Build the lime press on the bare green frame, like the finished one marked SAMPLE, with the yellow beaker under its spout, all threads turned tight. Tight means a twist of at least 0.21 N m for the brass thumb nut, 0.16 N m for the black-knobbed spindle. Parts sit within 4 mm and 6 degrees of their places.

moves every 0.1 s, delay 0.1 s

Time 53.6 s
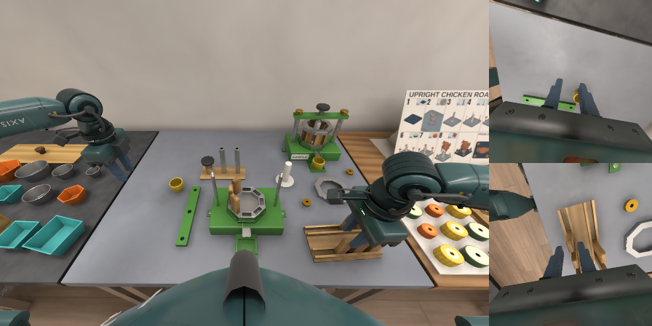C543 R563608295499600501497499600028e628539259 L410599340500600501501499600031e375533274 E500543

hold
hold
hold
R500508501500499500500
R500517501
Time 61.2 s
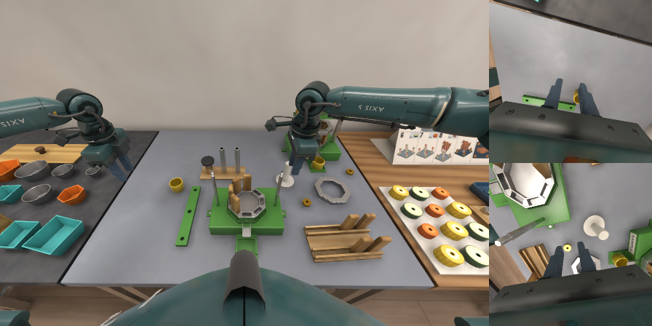C543 R539597342499600500499500600028e596532298 L410599340500600501501499600031e375533274 E500543

R554510469500499499500
R548511462
R543511457500499500500
R538512455499499500500
R533513458
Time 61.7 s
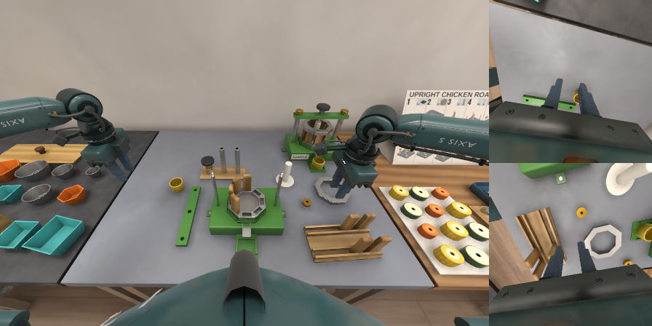C543 R566603323499600501497499600028e620536275 L410599340500600501501499600031e375533274 E500543

R523512469
R513510482
R505505493500499500500
R501502498
hold
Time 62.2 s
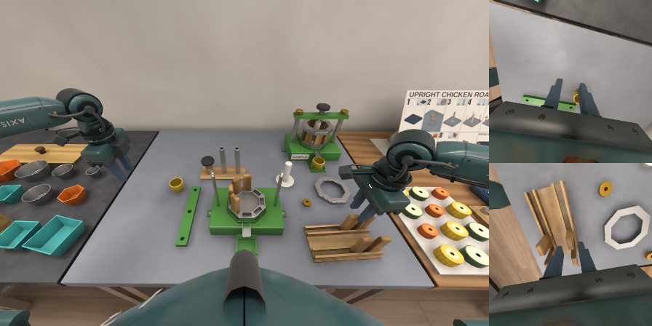C543 R574608311499600500496500600028e628540260 L410599340500600501501499600031e375533274 E500543

R500500500
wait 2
R500508500e498498503
R499516500
R499519500
R500517500
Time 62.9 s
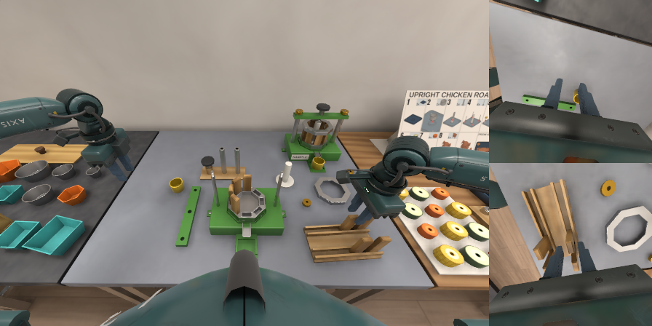C543 R574612311499600500496500600028e628540260 L410599340500600501501499600031e375533274 E500543

R500509500
R500503500
hold
hold
R500500500500500499472
hold
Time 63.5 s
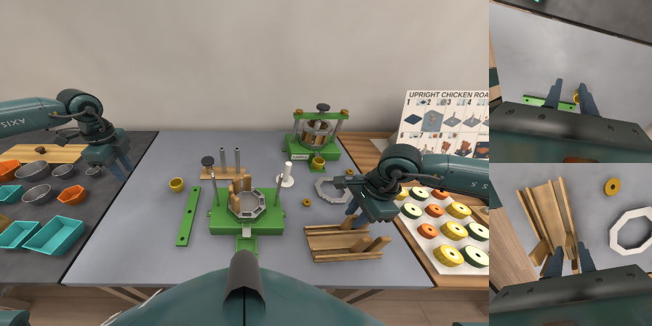C543 R574616311499600500496500600028e627541261 L410599340500600501501499600031e375533274 E500543

R500500500500500500500
hold
hold
hold
R500498500
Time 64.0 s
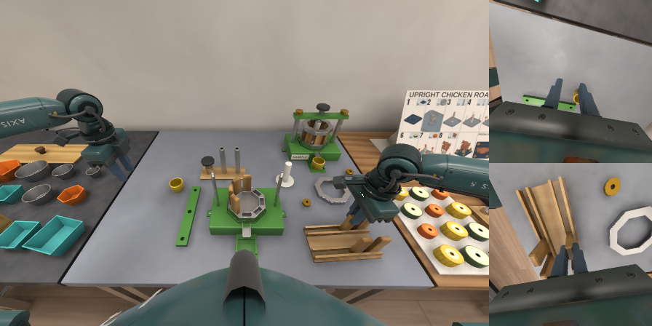C543 R574616311500600500496500600011e627541262 L410599340500600501501499600031e375533274 E500543

R500490500
R499481500
R490476500
R477475501
R459476503500501500500
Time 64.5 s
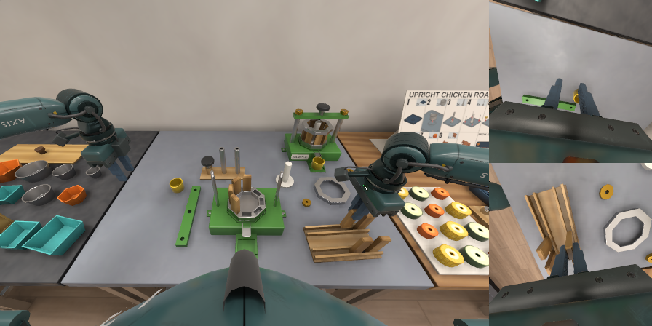C543 R571608311500600500496500600011e627540261 L410599340500600501501499600031e375533274 E500543

R445478503e476485543
R438482503499501500500e468484549
R436485503500502500500e461485549
R436488504500502501500e456489546
R436489504e451490542
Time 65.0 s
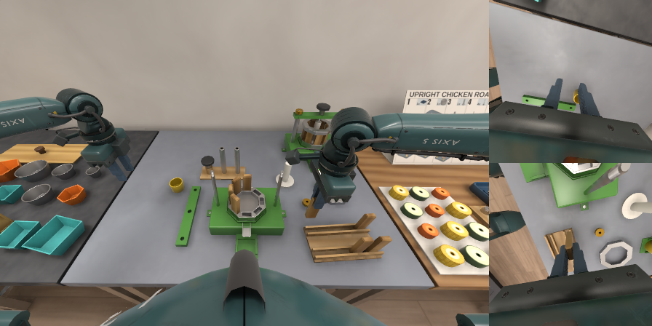C543 R541597313500600500499500600011e613532284 L410599340500600501501499600031e375533274 E500543

R435491503500501501500e447492538
R436494503500502500500e444494533
R439498504e445498527
R447503503500501501500e452501519
R465508502
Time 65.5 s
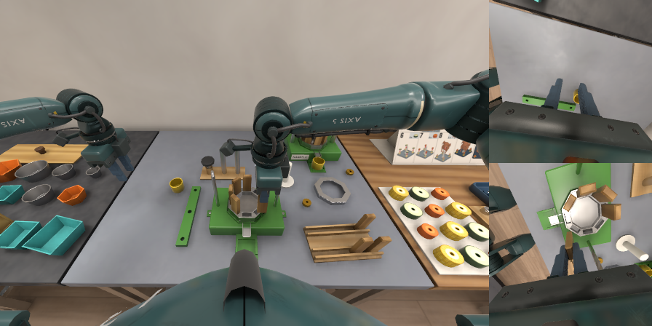C543 R507595315500600499501501600011e584529304 L410599340500600501501499600031e375533274 E500543

R483511501
R495508501
hold
hold
hold
hold
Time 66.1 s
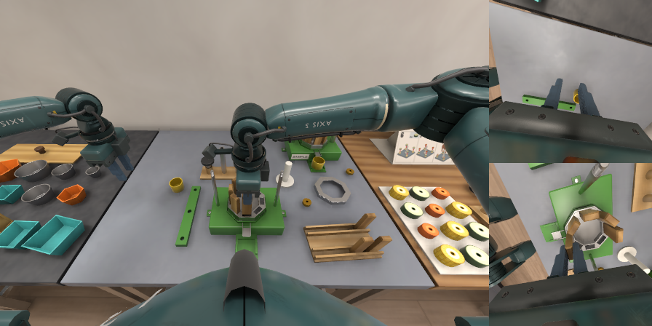C543 R500597315499600499502501600011e574530307 L410598340500600501501499600031e375533274 E500543

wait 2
R500501500
R500503500501500500500
R500505500
R500505500
R500505500
R500505500
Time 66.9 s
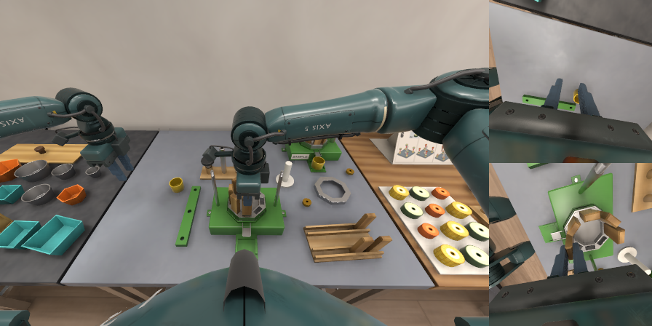C543 R500599315499600500502500600011e574531307 L410598340500600501501499600031e375533274 E500543

R500505500
R500505500
R500504500
R500504500
R500505501
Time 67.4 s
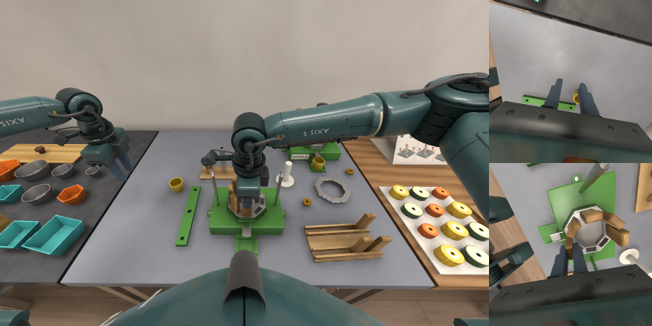C543 R500602315499600500502500600011e574532307 L410598340500600501501499600031e375533274 E500543

R500505501
R500504500
hold
hold
hold
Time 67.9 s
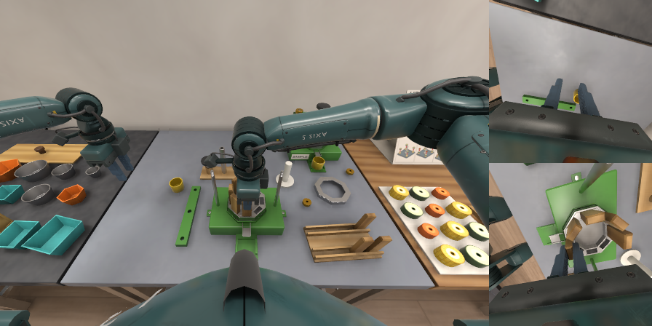C543 R500604315499600500502500600011e574534307 L410598340500600501501499600031e375533274 E500543

R500500500500500500513
hold
hold
hold
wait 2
R500490500
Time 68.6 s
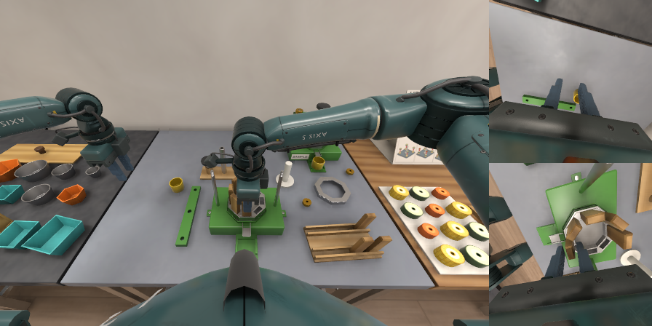C543 R500604315499600500502500600024e574534307 L410598340500600501501499600031e375533274 E500543

R502481500500500500504
R509479498
R521484494
R540493490500499500500
R555500486
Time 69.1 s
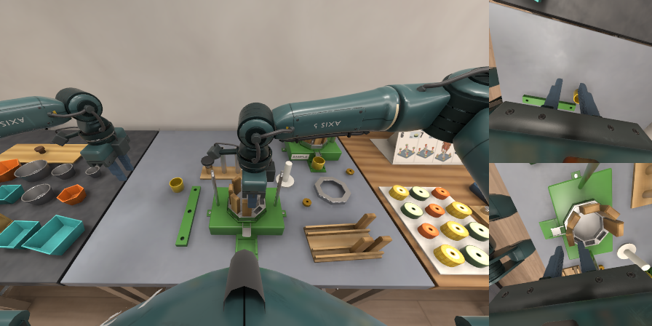C543 R505596314499600500502500600028e579530305 L410599340500600501501499600031e375533274 E500543

R562506483500498500500
R563509482e558504463
R563511483499498499500e555506457
R563512483e552510450
R563514483499499499500e549513443
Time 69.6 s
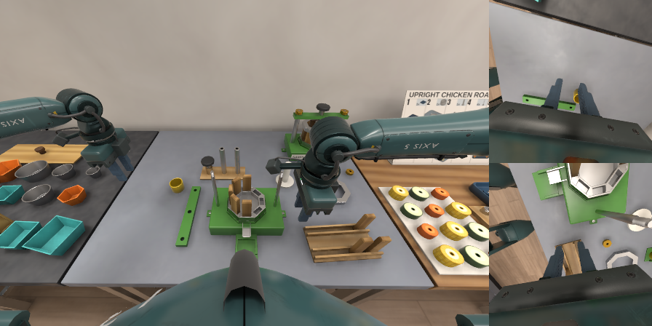C543 R536599306499600501499499600028e609532288 L410599340500600501501499600031e375533274 E500543

R562513484500499499500e542514438
R560513484500498499500e535514435
R554512485
R540510489
R526507494
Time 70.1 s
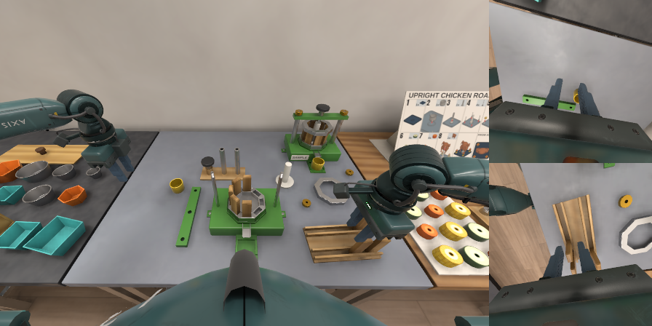C543 R568607297499600501496499600028e630540254 L410600340500600501501499600031e375533274 E500543

R512503498
hold
hold
hold
R500500500500499500500
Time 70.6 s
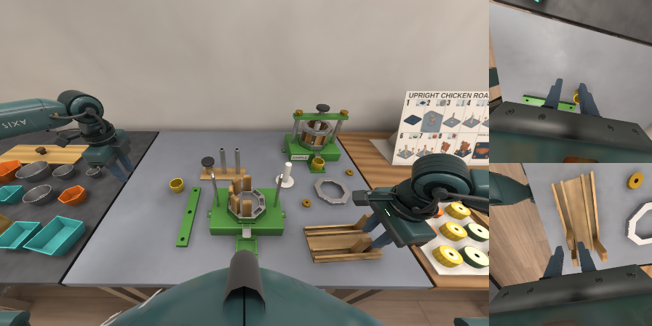C543 R575609295500600500496500600028e632542247 L410600340500600501501499600031e375533274 E500543

hold
hold
R500508500
R500517500
R499519500
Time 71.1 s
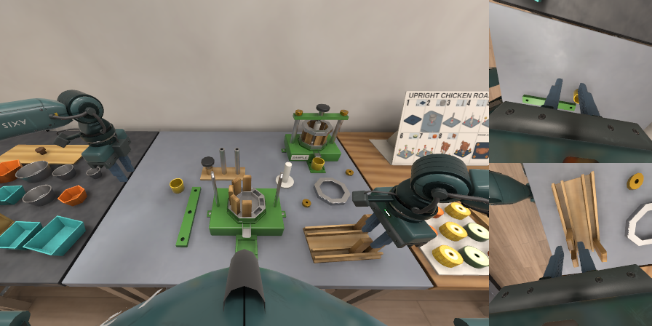C543 R575610295500600500495500600028e632542247 L410600340500600501501499600031e375533274 E500543

R499515500
R500509500
hold
hold
R500500500
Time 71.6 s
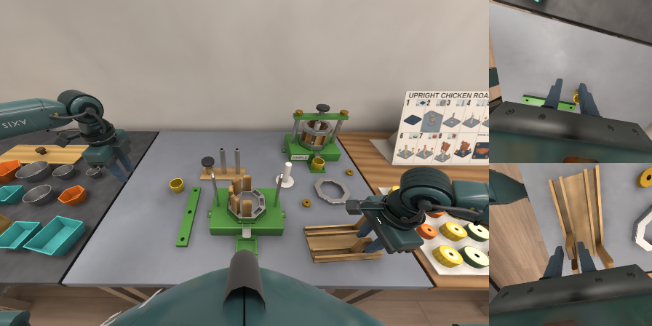C543 R575617295500600500495500600028e631543249 L410600340500600501501499600031e375533274 E500543

R500500500500500500472
hold
hold
hold
hold
hold
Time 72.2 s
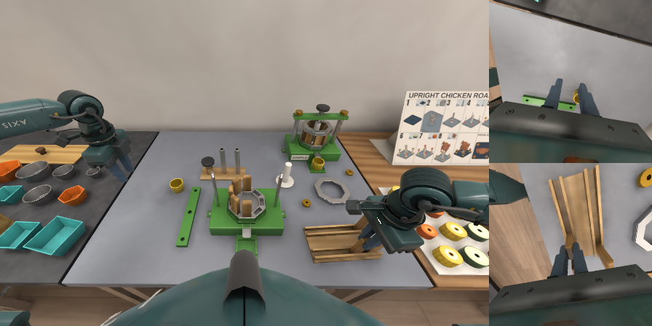C543 R575617295500600500495500600011e631543248 L410600340500600501501499600031e375533274 E500543

R500498500
R500491500
R499482501
R497475507500502500500
R493472517500505500500
R486470531499509500500
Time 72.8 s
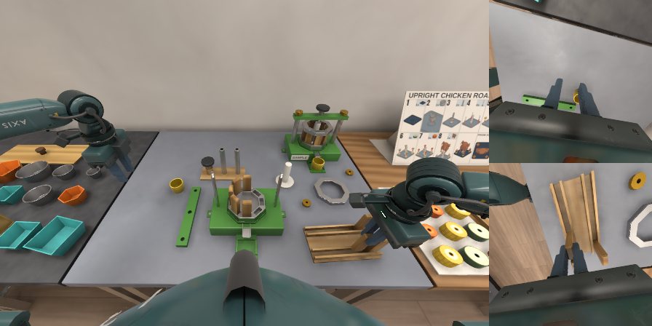C543 R575610296500600501496499600011e631542248 L410600340500600501501499600031e375533274 E500543

R479468543499513500500e483480547
R473468548500515500500e477477551
R470468548501516500500
R465471545500516500500
R460474541500517500500
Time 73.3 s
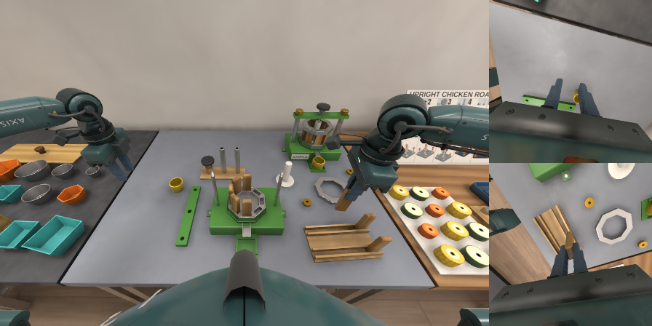C543 R563592318500600500520501598011e622532271 L410599340500600501501499600031e375533274 E500543

R453476534501518500500
R447479527501519500500
R441485518501519500500e452484535 L500500500
R439493510501518500500e452487530
R439505503500517500500e453494526
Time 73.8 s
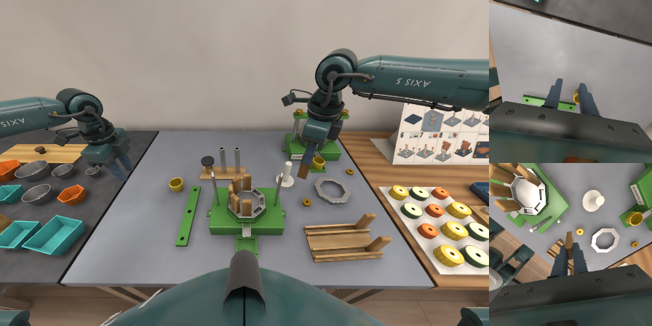C543 R536580335500600499551501586011e599523294 L410599340500600501501499600031e375533274 E500543

R442516499500516501500
R454531498500512501500
R469540499501508501500
R485536499
R496524500500502500500
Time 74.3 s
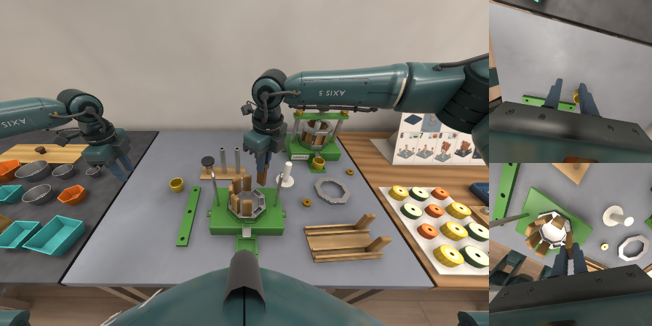C543 R510592335500600499571501570011e578526305 L410599340500600501501499600031e375533274 E500543

R500512500
R500504499500500500500
hold
hold
hold
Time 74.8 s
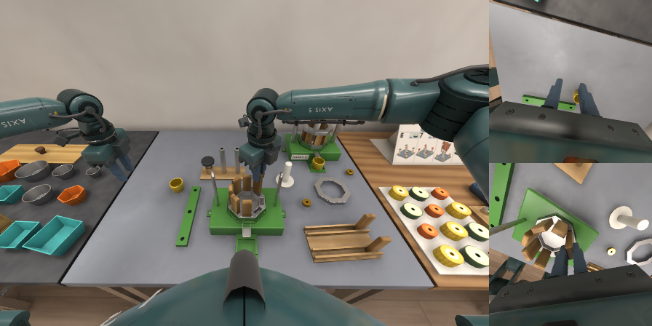C543 R508598335499600499572501569011e577529306 L410599340500600501501499600031e375533274 E500543

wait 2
R500501500
R500503500
R500504499
R500505499
R500505500
R500505500
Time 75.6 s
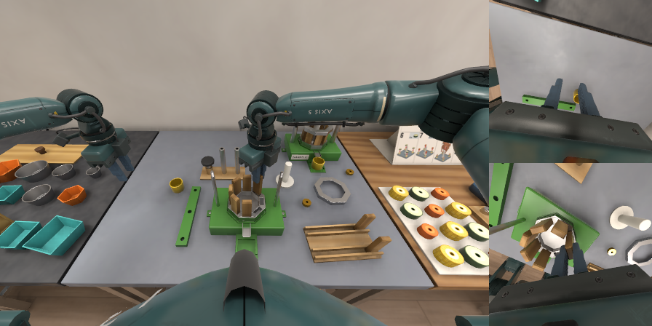C543 R508600334500600499572501569011e577530306 L410599340500600501501499600031e375533274 E500543

R500504500
R500505500
R500505500
R500505500
R500505500
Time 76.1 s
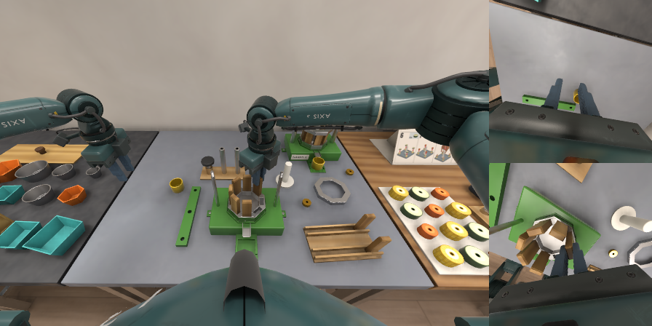C543 R508602335499600499572501569011e577531306 L410599340500600501501499600031e375533274 E500543

R500505500
R500504500
hold
hold
R500500500500500500513
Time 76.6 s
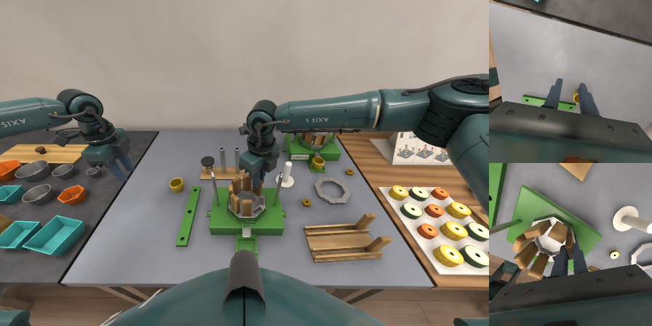C543 R508604335499600499572501569011e576533307 L410599340500600501501499600031e375533274 E500543

hold
hold
hold
hold
hold
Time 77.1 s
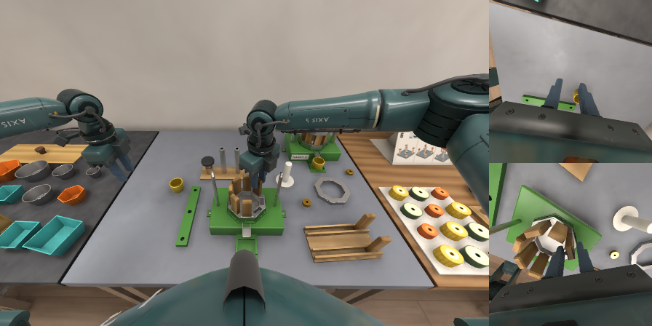C543 R508604335500600499572501569024e576532307 L410599340500600501501499600031e375533274 E500543

R500490500
R502481501500499500504
R509480503500497500500
R518485505500495500500
R536492511500491500500
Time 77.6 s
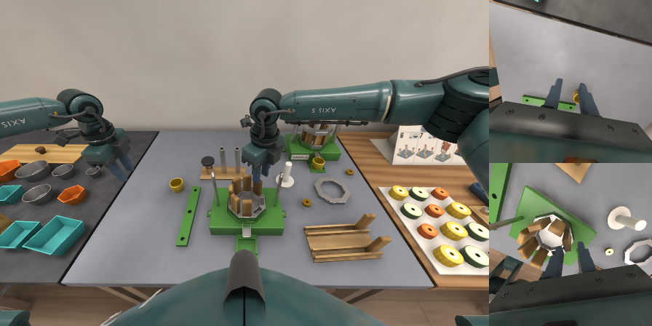C543 R511597335499600499570501571028e578530306 L410599340500600501501499600031e375533274 E500543

R552498515500486500500e536499485
R562504513500483500500
R564506509500482500500
R564509502500481500500
R563510493500481500500
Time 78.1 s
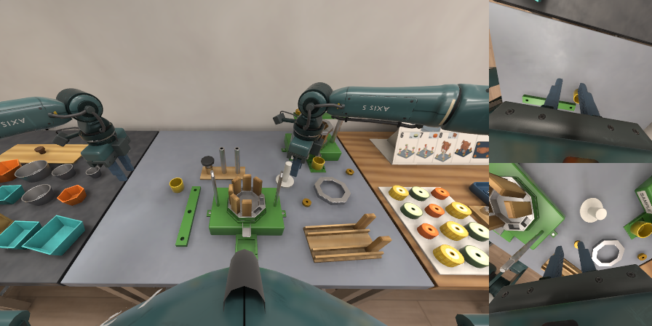C543 R540598341499600500548501588028e597530297 L410599340500600501501499600031e375533274 E500543

R560511482500481500500
R556512473500481500500
R552512465500481499500e537507455
R547511460500482499500e534506450
R542511458500483500500e530508447
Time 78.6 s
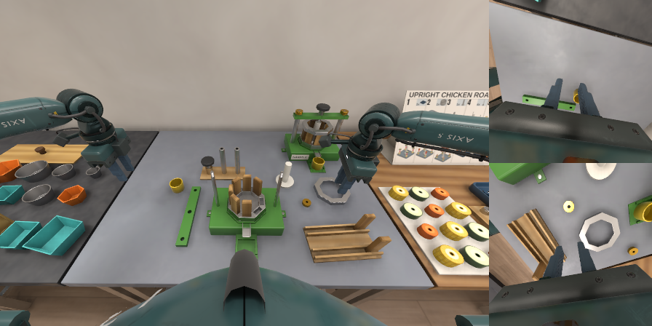C543 R571604328499600500514500599028e619536276 L410599340500600501501499600031e375533274 E500543

R536510459499486500500
R525507470499490499500
R516505481500494499500
R507502492500497500500
hold
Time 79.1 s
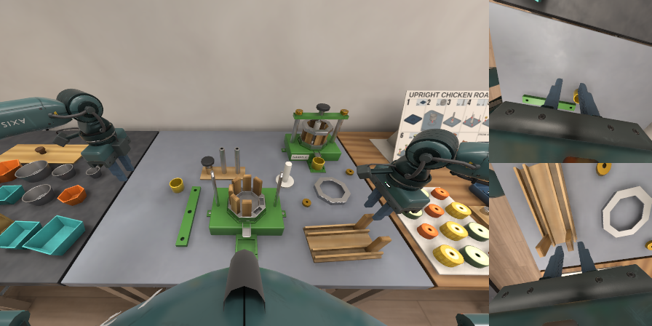C543 R585608312499600501495499600028e630540253 L410599340500600501501499600031e375533274 E500543

R500500500
hold
hold
R501508501
R501517501
R501520500
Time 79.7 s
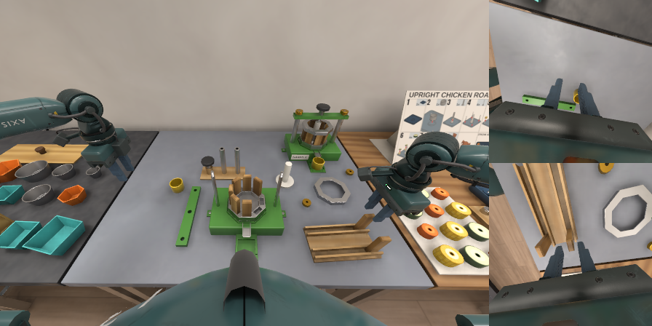C543 R586610312499600500494500600028e630540252 L410599340500600501501499600031e375533274 E500543

R500516500
R500509500
R500503500
hold
hold
R500500500500500500472
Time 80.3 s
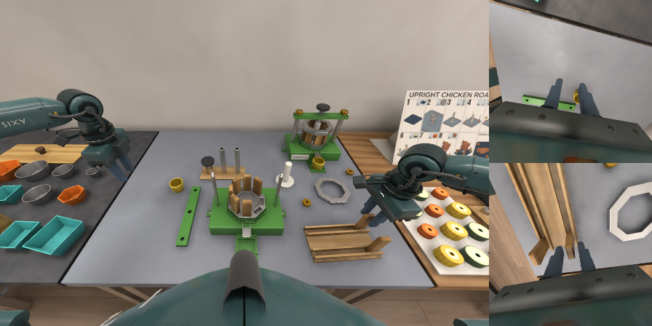C543 R586616312499600500494500600028e630541254 L410599340500600501501499600031e375533274 E500543

hold
hold
hold
hold
hold
R500495500
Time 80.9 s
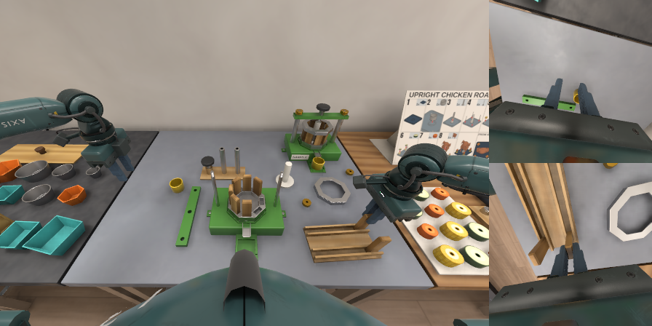C543 R586616312499600500494500600011e630541254 L410599340500600501501499600031e375533274 E500543

R500487500
R496480499500499500500
R489477497500497500500
R476478494500494500500
R459479491499490500500e493489521
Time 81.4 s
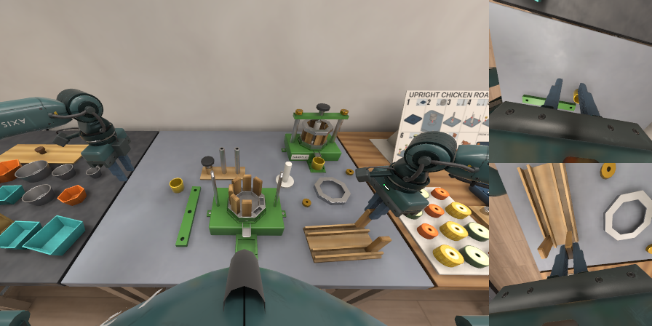C543 R583607311499600501491499600011e630540253 L410599340500600501501499600031e375533274 E500543

R447481489499486499500e488486533
R442484490500485500500e482486540
R440486494500485501500e476486545
R440488498500484501500e468485549
R439489503500484500500e461486551
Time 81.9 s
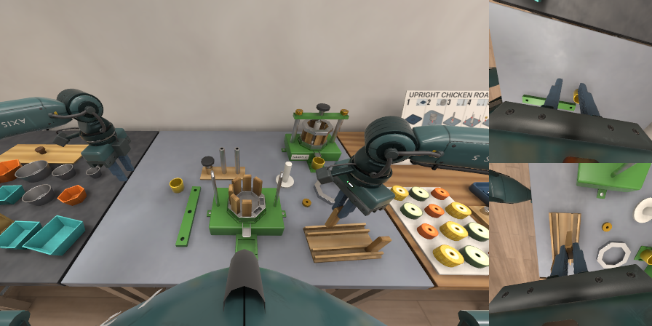C543 R553598307500600500466500594011e622533271 L410599340500600501501499600031e375533274 E500543

R440491509500484500500e454488549
R440493514499484501500e449491545
R441495518500484501500e447495539
R446498520500485501500e449499532
R452502519500487501500e456502524
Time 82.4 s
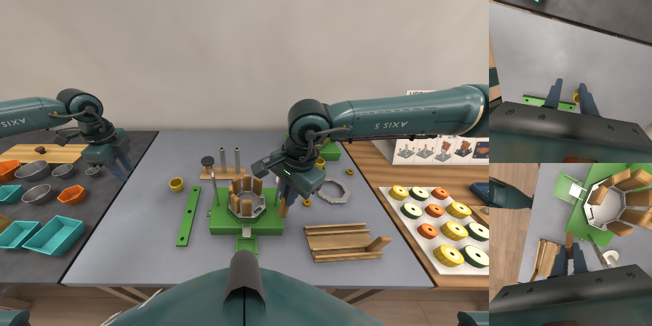C543 R521594313500600499440501580011e597527296 L410599340500600501501499600031e375533274 E500543

R465506516500491501500
R481510509501495500500
R493509504501498500500
R499505502
R500502501
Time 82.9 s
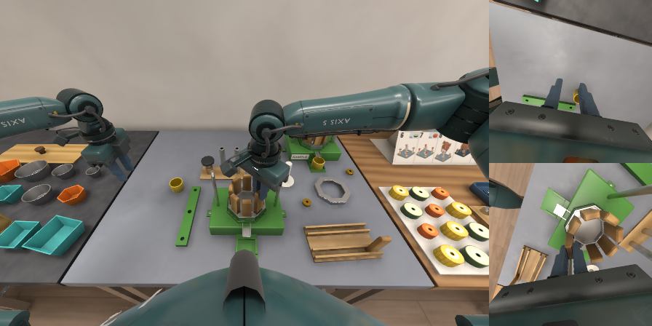C543 R508598318500600499431500572011e581529305 L410599340500600501501499600031e375533274 E500543

hold
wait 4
R500501500
R500503500
R500505500
R500505501
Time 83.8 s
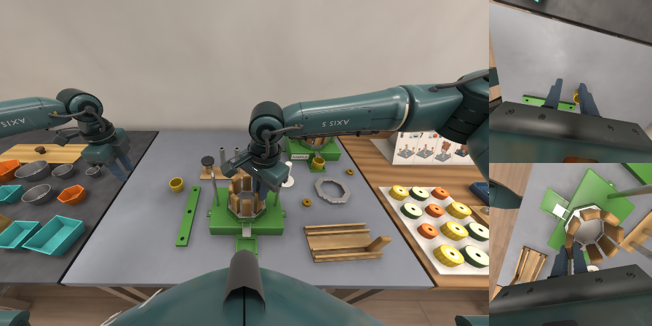C543 R508598319500600499431500572011e581530305 L410599340500600501501499600031e375533274 E500543

R500505501
R500505500
R500505500
R500504500
R500504500
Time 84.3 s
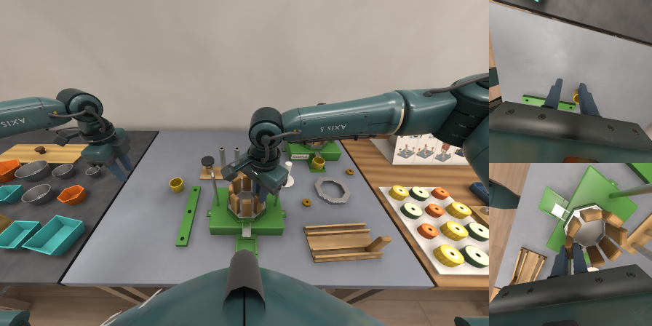C543 R509601319500600500431500572011e581531305 L410599340500600501501499600031e375533274 E500543

R500505500
R500505500
R500505500
R500504500
hold
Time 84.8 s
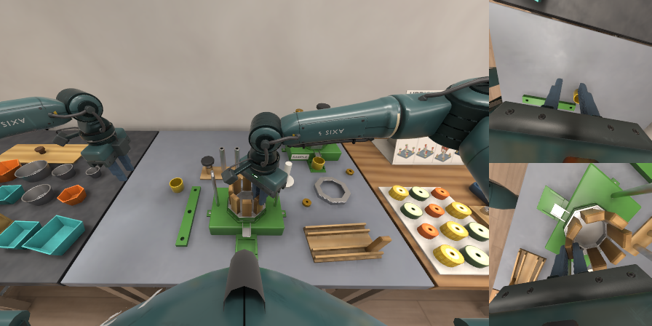C543 R508604319500600499431500572011e581533305 L410599340500600501501499600031e375533274 E500543

hold
R500501500500499500513
hold
hold
hold
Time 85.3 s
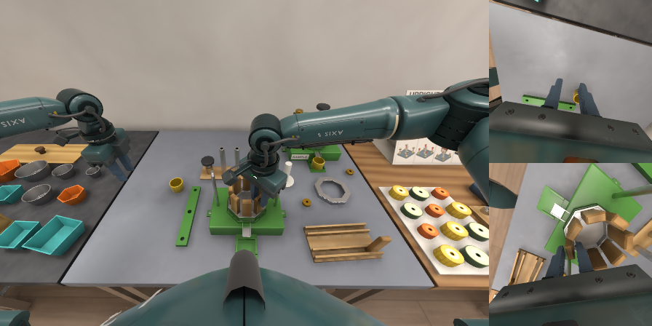C543 R508604319500600499430500572024e581533305 L410599340500600501501499600031e375533274 E500543

hold
hold
R500491500
R501483500
R506480498500501500500
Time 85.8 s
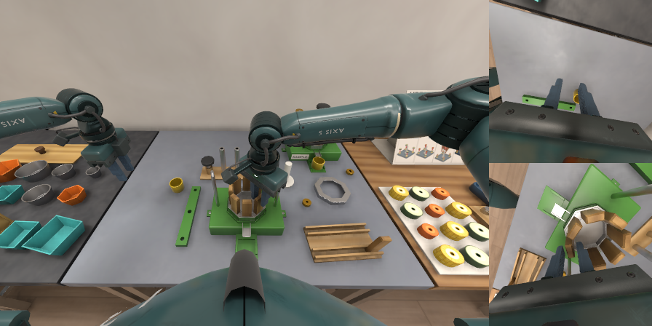C543 R509602319500600499430500571024e581532305 L410599340500600501501499600031e375533274 E500543

R515483495500504500504
R532490491500508500500
R547497487500512500500
R556503484500515500500e552499469
R557505483500516500500e550502464
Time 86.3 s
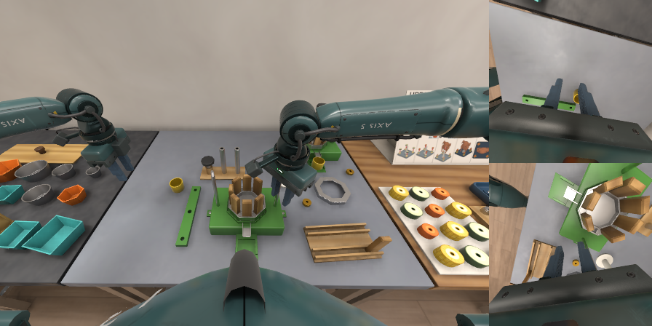C543 R524596314500600500441500581028e594529299 L410599340500600501501499600031e375533274 E500543

R557507483500515500500e548507459
R558508483500515499500e547509453
R558509483499515499500e544512448
R558510483499515500500e538514443
R557511483500515500500e531515440
